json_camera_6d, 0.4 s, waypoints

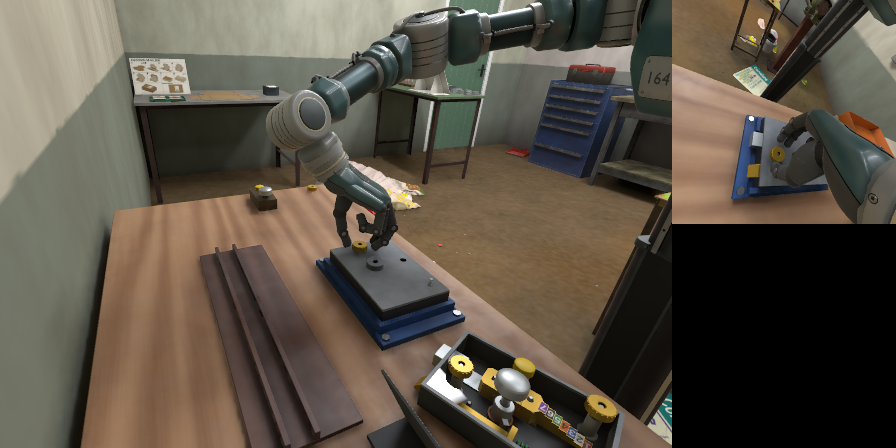R 43 27 610, -4 90 43, 100 1 7, 31, tips 15 23 124, 23 70 125, 6 70 126, -10 40 66, -21 39 60. Base. Camera 361, 4 -89 -45
{"arm": {"position": [0.043, 0.027, 0.610], "rotation": [-0.057, -0.436, 0.898, 0.998, 0.009, 0.068], "gripper": 0.031, "thumb": [0.015, 0.023, 0.124], "index": [0.023, 0.070, 0.125], "middle": [0.006, 0.070, 0.126], "ring": [-0.010, 0.040, 0.066], "little": [-0.021, 0.039, 0.060]}, "base": [0.000, 0.000, 0.000]}

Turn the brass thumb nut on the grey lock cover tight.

{"arm": {"position": [0.043, 0.030, 0.614], "rotation": [-0.754, -0.320, 0.574, 0.655, -0.315, 0.686], "gripper": 0.031, "thumb": [0.015, 0.023, 0.123], "index": [0.023, 0.070, 0.125], "middle": [0.006, 0.070, 0.126], "ring": [-0.010, 0.040, 0.066], "little": [-0.021, 0.039, 0.060]}, "base": [0.000, 0.000, 0.000]}
